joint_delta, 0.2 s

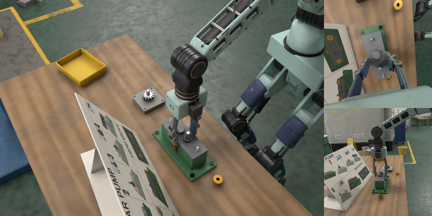R joints -19 46 -9 72 7 63 92, 621 138 87, 0 0 -100, -99 -12 0, 57. Torso joints 331. Camera 926 619 840, -29 -60 -75, -89 45 -1

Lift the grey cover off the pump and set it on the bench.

R499488499500499510501490
